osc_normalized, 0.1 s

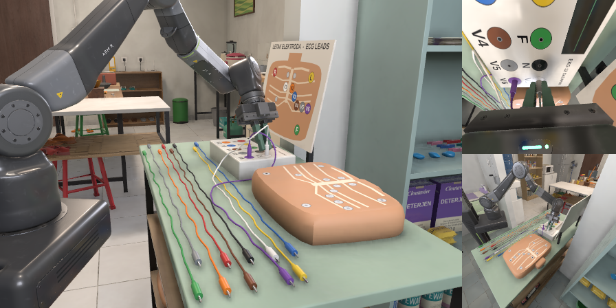R 494 -441 81, -43 -27 -86, 54 -84 0, 10. Camera -551 -450 342, 96 9 -26, 10 -100 0

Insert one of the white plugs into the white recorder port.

[0.000, 0.000, 0.000, 0.000, 0.000, 0.000, 1.00]
